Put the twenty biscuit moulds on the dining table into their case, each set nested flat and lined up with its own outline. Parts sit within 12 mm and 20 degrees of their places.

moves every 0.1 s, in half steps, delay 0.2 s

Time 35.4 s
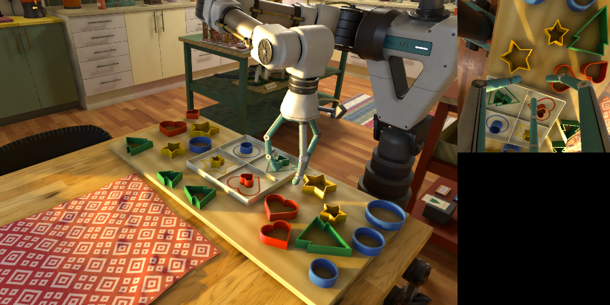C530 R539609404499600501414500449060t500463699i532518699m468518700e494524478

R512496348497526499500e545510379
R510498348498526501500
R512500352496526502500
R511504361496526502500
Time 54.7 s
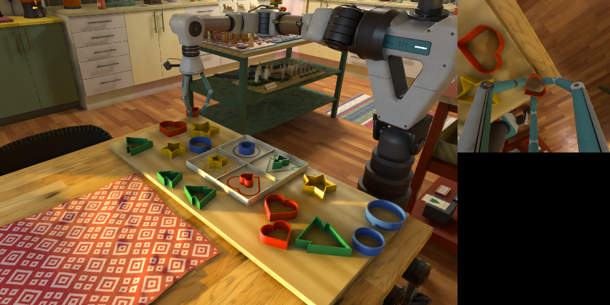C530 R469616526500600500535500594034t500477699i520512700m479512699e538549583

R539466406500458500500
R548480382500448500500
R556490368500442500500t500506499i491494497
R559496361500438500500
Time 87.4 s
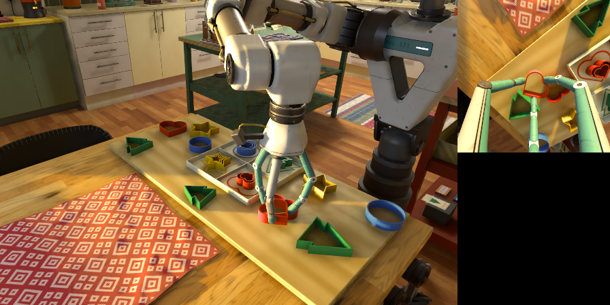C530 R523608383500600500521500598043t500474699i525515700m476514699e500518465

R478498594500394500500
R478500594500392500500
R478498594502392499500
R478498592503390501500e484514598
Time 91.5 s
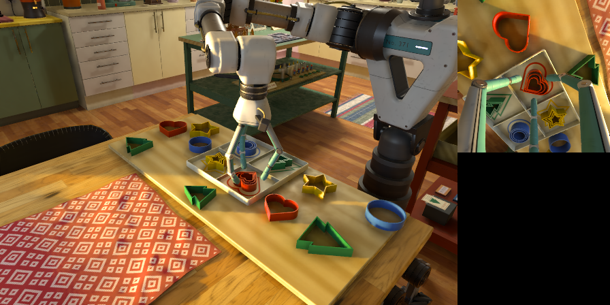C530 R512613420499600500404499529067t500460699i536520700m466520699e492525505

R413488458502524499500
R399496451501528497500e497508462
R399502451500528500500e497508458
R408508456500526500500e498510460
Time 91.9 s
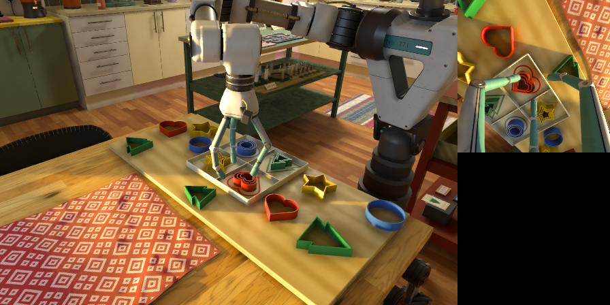C530 R499609413500600500409500542069t500459699i536520700m465520699e492525501

R430518467498520501500m499500500
R451524475498514501500
R473520487
hold
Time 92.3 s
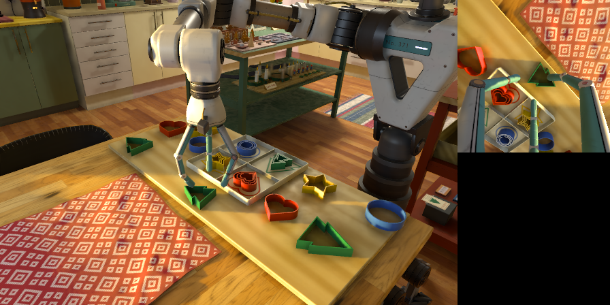C530 R485612407501600500415500553069t500459699i536520700m464520699e492527495

R499500498
hold
hold
R502518499t500505500i495498499m504498500
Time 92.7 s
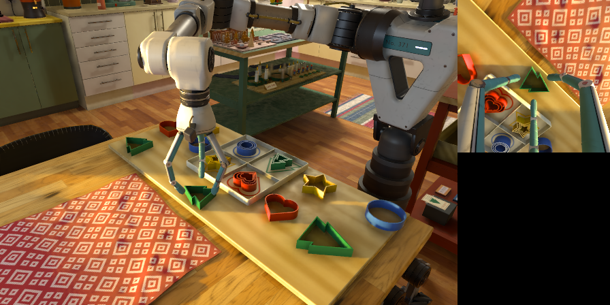C530 R483613406500600500416500554069t500459699i536520700m464520699e491527494

R502538499
R503542501t500505500i495498500m504498500
R502532499t500505500i496498500m504498500
Rt500505500i496497500m504498500
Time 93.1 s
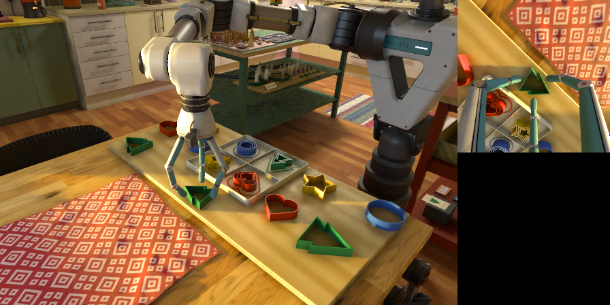C530 R483619406500600500416500554059t500464699i531518699m468518699e491530493

Rt500505500i496497500m504498500
Rt500505500i496497500m504497500
Rt500505500i496498500m504497500
Rt500500501i500500501m501500500
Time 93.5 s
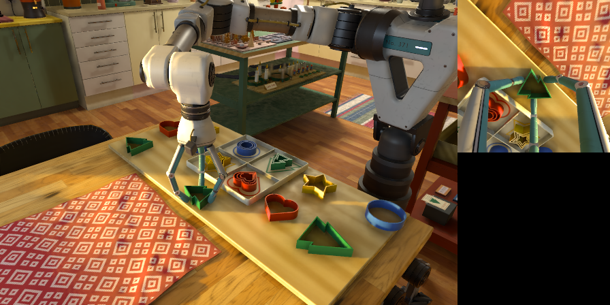C530 R483620406500600500416500554048t500470700i526515699m473516700e491531493

R504496500t500504499i495497499m505497499
R504484500t500507497i491494497m509495497
R504468500t500507498
R510450504501494502500t500507499i490494498m510494498
R522442512501486502500
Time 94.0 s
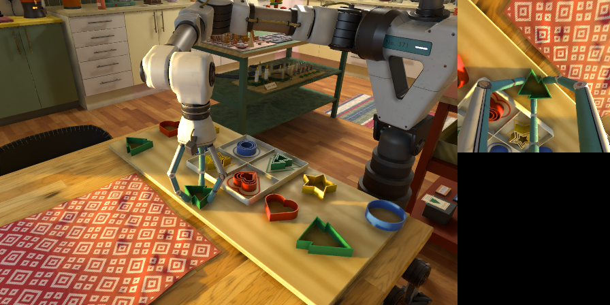C530 R483619406500600500416500554045t500472699i525514699m474515699e491530494

R547446530500468500500
R572458548500450500500e503480549
R599476565502430499500e504484566
R617488577502418499500
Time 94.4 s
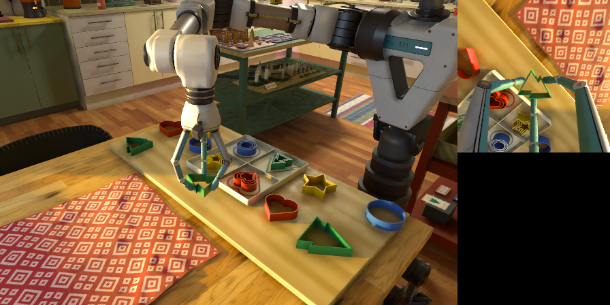C530 R488611409500600500410500544045t500472699i525514700m474515699e491526499

R626496584502410499500
R629496585502408499500
R631498586502408499500e508502560
R628498583502410499500
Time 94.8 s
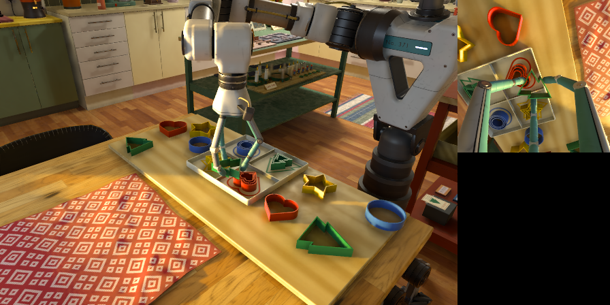C530 R510609424499600500401499490045t500472699i525514700m474515700e492525511

R619500578501418497500
R602502568501428497500
R575508551504446498500
R550510531502464499500
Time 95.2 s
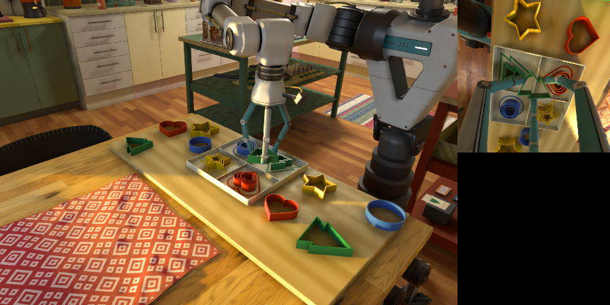C530 R530609438499600499418499443045t500472699i525514700m474515700e493525518

R528508514
R513504505501494497500
hold
hold
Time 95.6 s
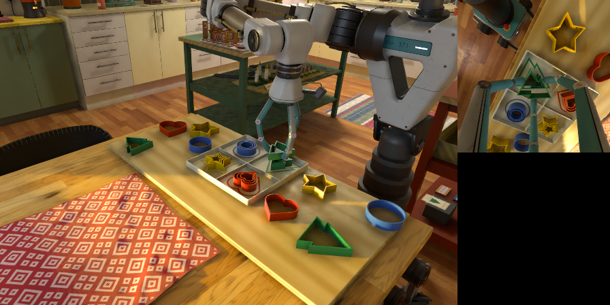C530 R536611442499600500428499431045t500472699i525514700m474515700e493527519

hold
hold
hold
hold
R501498497
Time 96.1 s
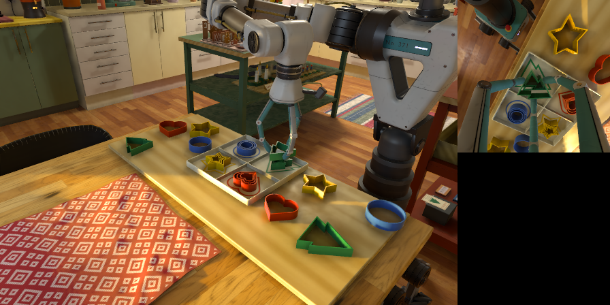C530 R536611443500600500428500431045t500472699i525514700m474515700e493527519

hold
hold
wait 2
R504508500e502502504
R504516500e500502506
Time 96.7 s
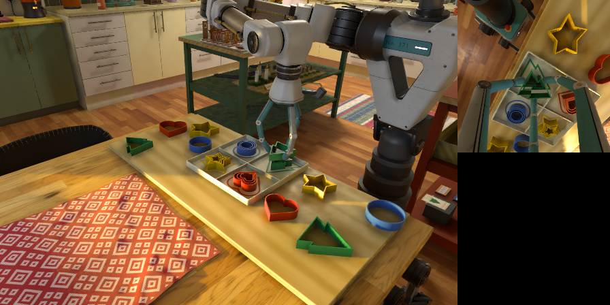C530 R536611442500600500428500431045t500472699i525514700m474515700e493527519

R504522500e500508504
R504522500
R504526498
R502528499
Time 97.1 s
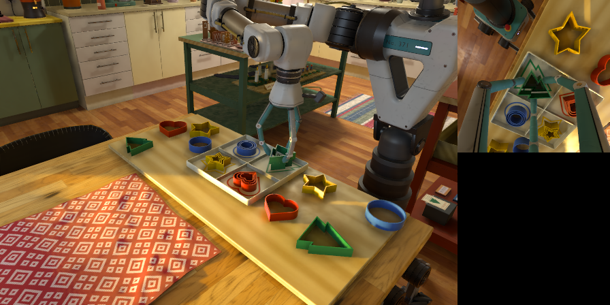C530 R536614443500600500428500431045t500472699i525514700m474515700e493527518

R502524499
R502518499
hold
hold
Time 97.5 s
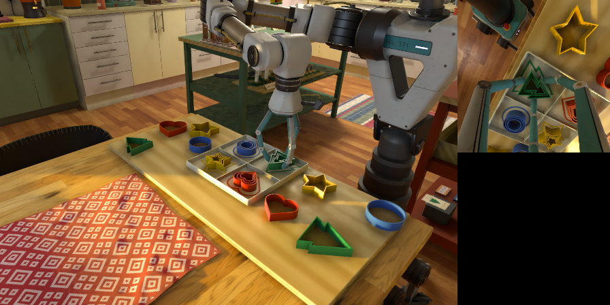C530 R536619443500600500428500431045t500472699i525514700m474515700e492530517

hold
R503500501t500506499i493496498m507496499
Rt500502500i497499500m502499500
Rt500499500i501500500m499500500
R502500499t500498500i501500500m499500500
Rt500498500i501501500m498501500
R502496499t500498500i502501500m498501500
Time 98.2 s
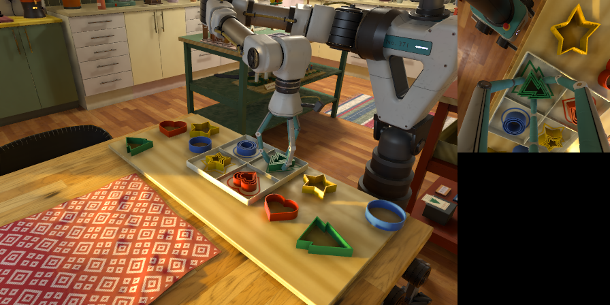C530 R536620443500600500428500431048t500470700i527515700m473516700e492530518

R504478498t500495500i505503500m496503500
R502458499t500494500i505503500
R495446504500504500500m497502500
R482446510500510500500
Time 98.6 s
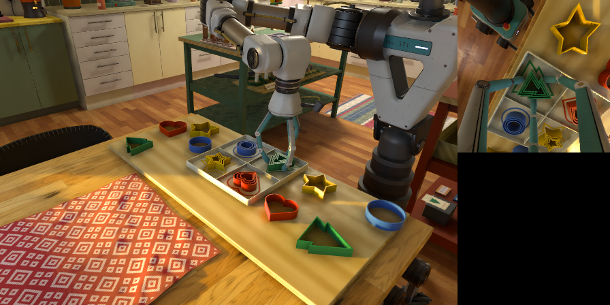C530 R536617442500600500428500431058t500465700i531518700m469518700e493529518

R455458523500522500500
R428474535501536502500e524500583
R402486550501550502500e532514603
R385494557501558502500e538518606
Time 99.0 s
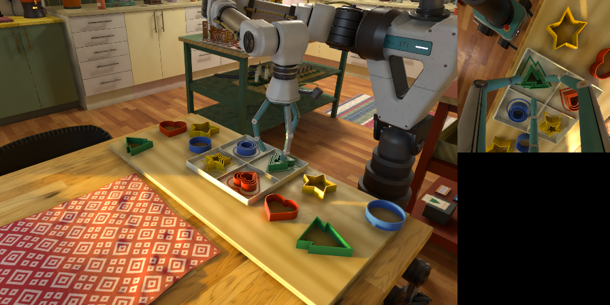C530 R531610445500600500422500437061t500463700i532518700m468519700e495527527

R375496563500562500500e542522601
R373498564500564500500
R371498565501566502500
R373498564501564502500
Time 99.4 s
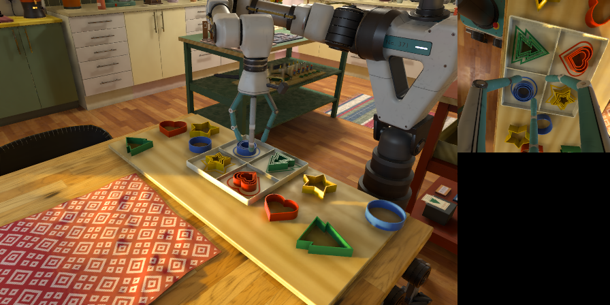C530 R511609454501600500406501467061t500463700i532518700m468519700e501530544

R381502558501560502500
R394508553501554502500
R419518540501542502500
R443524530502530504500
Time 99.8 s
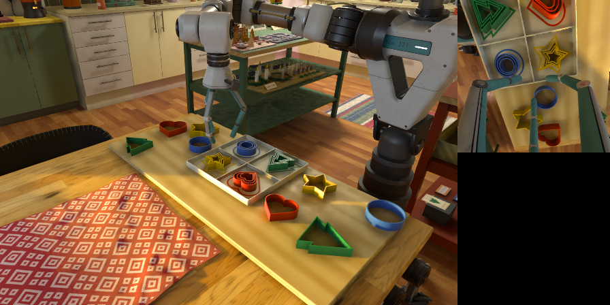C530 R489609464501600500400501504061t500463700i532518700m468519700e506534552

R470520517
hold
hold
hold
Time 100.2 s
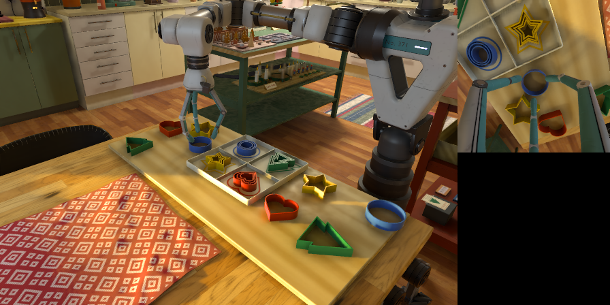C530 R479613469500600500402500521061t500463700i532518700m468519700e507535554

R502496499500500500500
hold
hold
R503518497t500495500i505503500m496502500
R503536497t500491500i508505500m493504500
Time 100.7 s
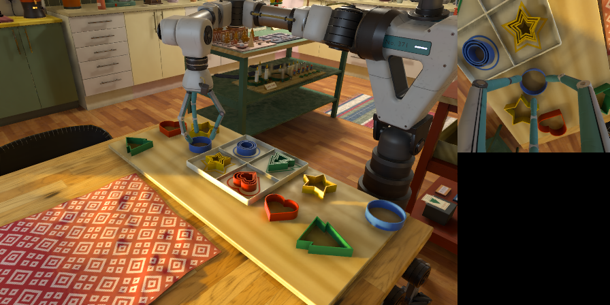C530 R479613469500600500402500521061t500463700i532518700m468519700e507535554

R504540498
R504528498
R504514498
hold
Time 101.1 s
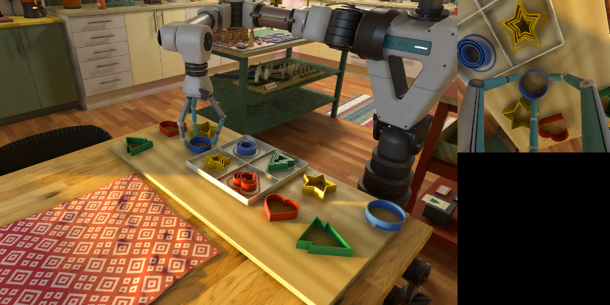C530 R478619469500600500402500521077t500455700i539523700m461522700e506537553

hold
hold
hold
Rt500505500i496497500m504497500
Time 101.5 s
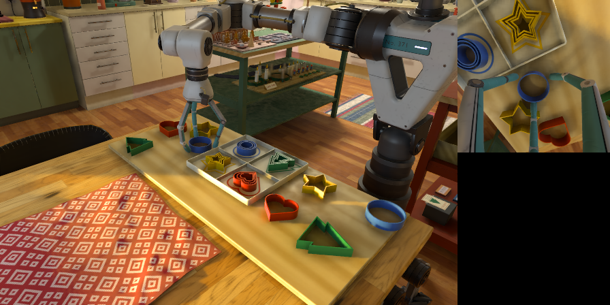C530 R479620469500600500402500521078t500454700i540523700m461523700e506537553

R503498501
Rt500505500i496497500m505497500
Rt500505500i495498500m505498500
Rt500505500i495498500m505498500
R502496499t500501499i498499499m502499499
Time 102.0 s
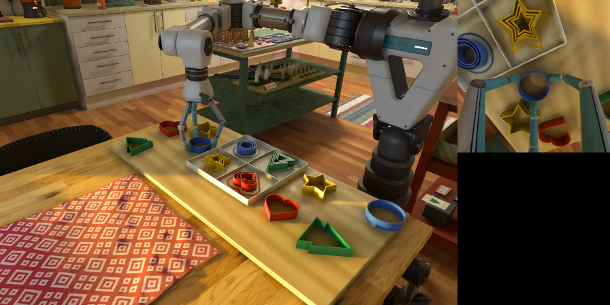C530 R479620469500600500402500521066t500461700i535520700m466520700e506537553

R502484499t500505499i493495498m508495498e501494502
R504468498t500507499i490494498m510494498e503486503
R514452496
R528442495
R554448488
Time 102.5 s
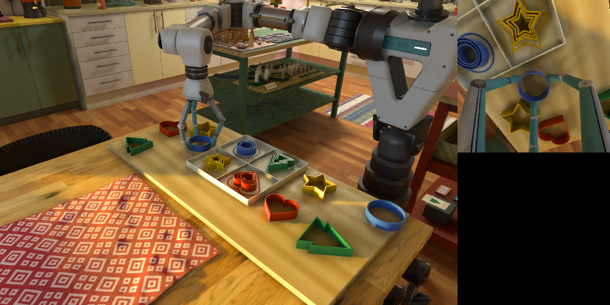C530 R479616469500600500402500521064t500462699i534519699m467519699e506535554

R579460482
R608474474
R629486472
R629496472
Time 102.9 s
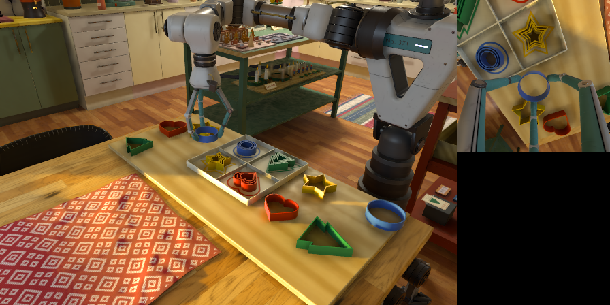C530 R488610467499600500402499521064t500462699i534519699m467519699e507534554

R616502476
R586508482e491496489
R556510488e494494492
R530508494
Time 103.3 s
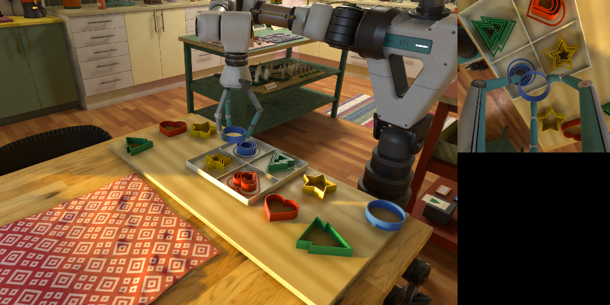C530 R509609463499600500402499521064t500462699i534519699m467519699e505533551

hold
hold
hold
hold
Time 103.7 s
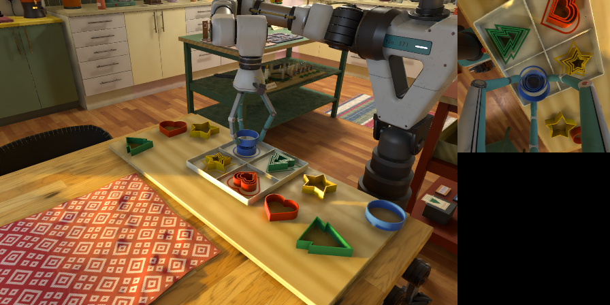C530 R514611462499600500402499521064t500462699i534519699m467519699e504532550

hold
R502506499
R502516499
R503522501
R503524501
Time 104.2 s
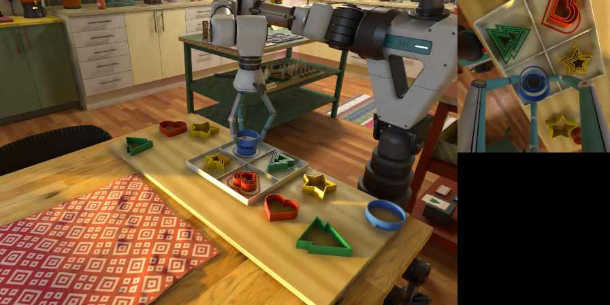C530 R514612462500600500402500521064t500462699i534519699m467519699e504533550

R504526500
R504526498
R504522498
R502516499
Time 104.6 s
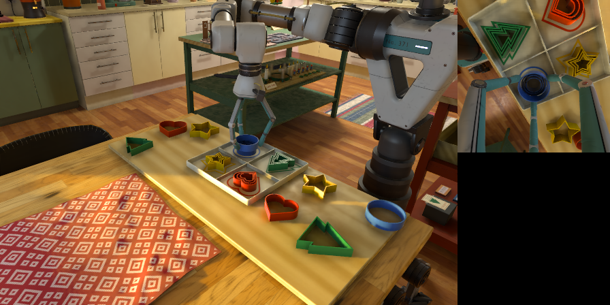C530 R514616462500600500402500521064t500462699i534519699m467519699e504534549

R502508499
hold
hold
hold
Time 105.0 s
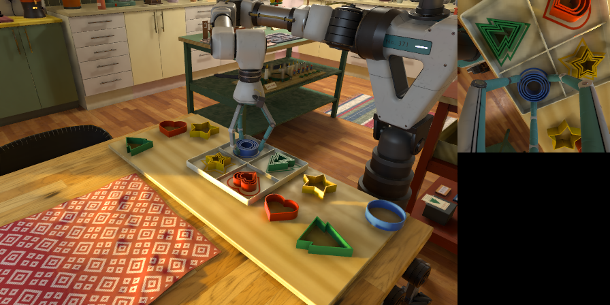C530 R514619462500600500402500521064t500462699i534519699m467519699e504535549

R502500499t500503499i496497499m504497499
Rt500499500i500500501m500500501
Ri501501500m499501500
Rt500499500i501501500m499501500
Rt500498500i502501499m498501499
R504496500t500497500i502501500m498501500
R504478500t500494500i504503500m495503500
R504458498
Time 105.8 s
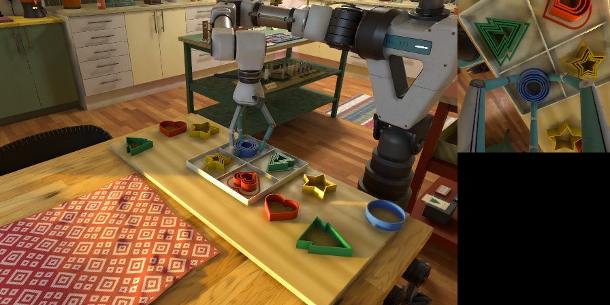C530 R514619462500600500402500521072t500458699i537521699m464521699e504535549

R510446492500502500500
R518446482501504502500
R538458460500506500500e480474456
R556474437500508500500e465468428
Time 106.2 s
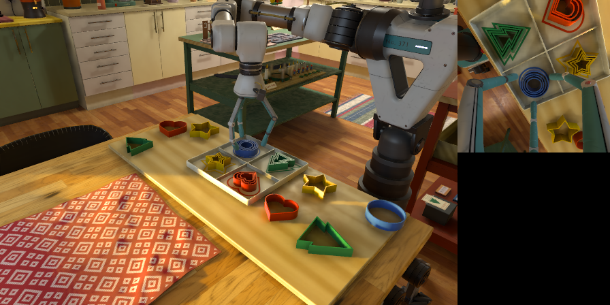C530 R515612461500600500402500522079t500454699i540523699m460523699e503533548

R576486416500512500500e454468391
R588494400500516500500e451466367
R596496393500516500500e456468347
R599498389500516500500e465470339
